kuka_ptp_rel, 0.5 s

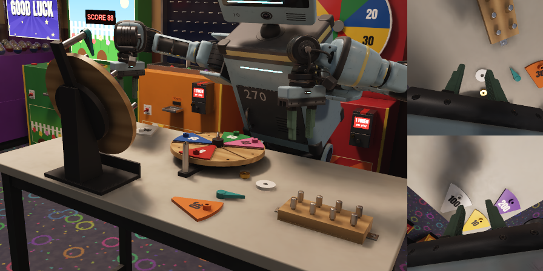R joints 143 67 -103 110 -79 95 -31, 460 -363 995, 0 -1 -100, 96 -29 1, 41. L joints 123 58 -77 107 90 -107 -69, 493 332 1005, 5 10 -99, 89 -46 0, 40. Torso joints 380. Base. Camera 1452 796 1304, -74 -60 -29, -64 77 3

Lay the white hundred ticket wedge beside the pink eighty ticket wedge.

L: PTP_REL {A1 0.02, A2 -0.02, A3 0.00, A4 0.03, A5 0.01, A6 -0.02, A7 0.05}
SET_base({forward 4.1, left 51.7, turn_left -7.90})
